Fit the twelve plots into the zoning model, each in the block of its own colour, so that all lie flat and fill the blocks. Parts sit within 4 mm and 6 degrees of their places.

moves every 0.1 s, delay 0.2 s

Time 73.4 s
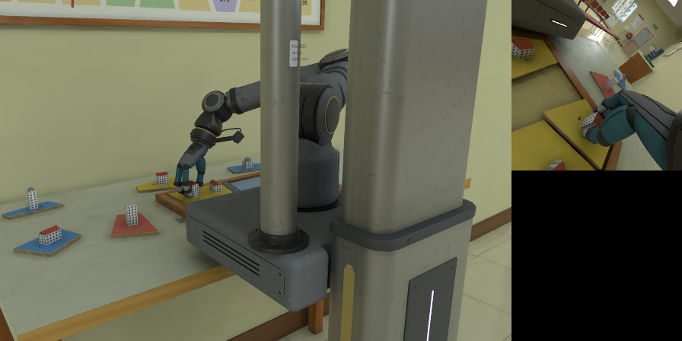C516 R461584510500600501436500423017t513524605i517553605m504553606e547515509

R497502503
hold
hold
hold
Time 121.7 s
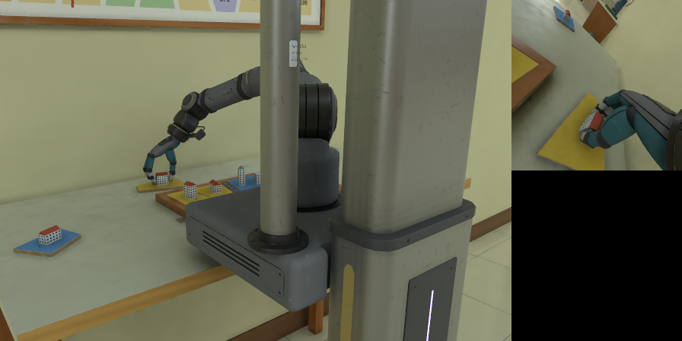C516 R435588549500600500407500464028t513519605i518561605m503560606e517517515

Rt500505499i500498500m500497499
R500499500i500498499
R500496500t501506499
R500486500
R500477499
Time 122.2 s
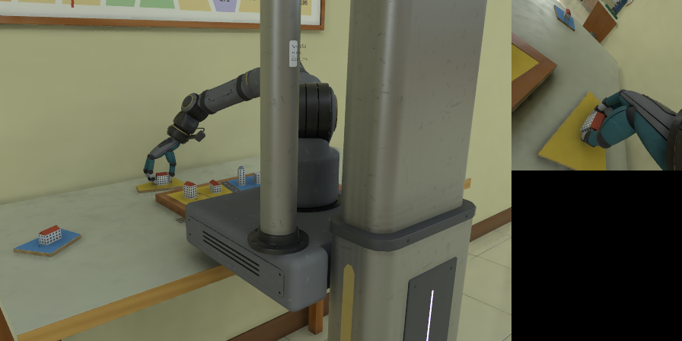C516 R435588549500600500407500464027t512520605i518559605m503559606e517517515

R497475497500502500500
R492479493500504500500e503488497
R484486486500509500500
R477492480500514500500
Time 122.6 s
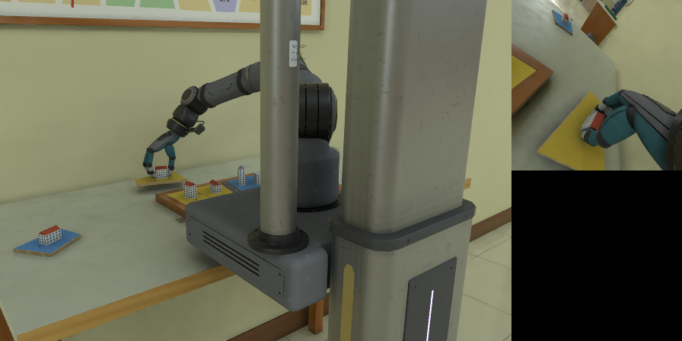C516 R435582548500600500406500465027t513520605i518560605m503559606e518513514

R471495473500519500500
R467496469500522501500
R466496466500524501500
R467497466500524500500
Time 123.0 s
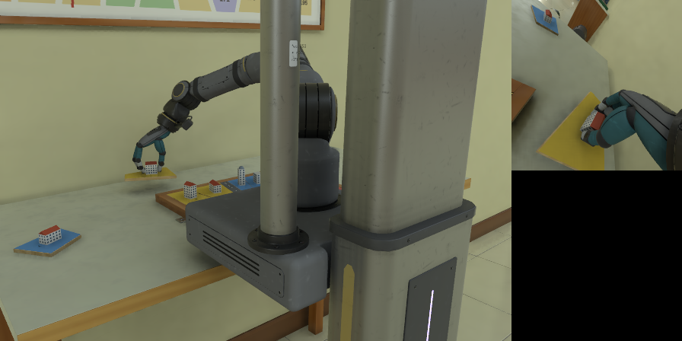C516 R427579541501600500402501481027t513520605i518560605m503559606e515505511

R470497467500524500500
R472496468500525500500t499505499
R476496470500525500500
R478495472501525500500
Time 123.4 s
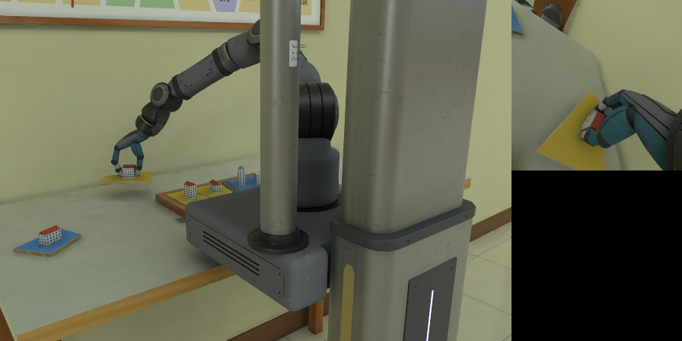C516 R416579530501600500400501510027t513520605i518560605m503559606e504493502

R481495473501525501500
R483494474501525501500
R486494475500525501500
R489494477500525500500
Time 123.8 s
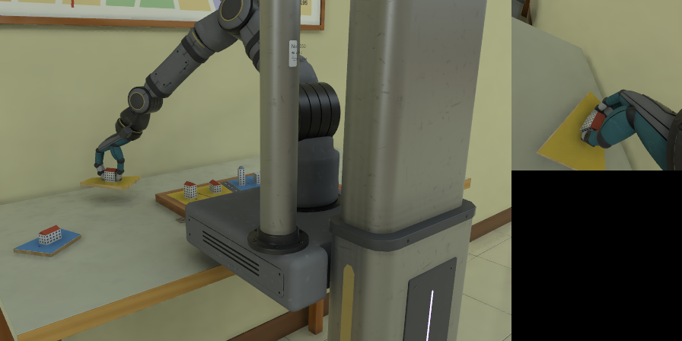C516 R408578520501600500407501538027t513520605i518559605m503559606e489483485

R491494478501525500500
R494495479501525500500
R497495479501525500500
R500496481501525500500
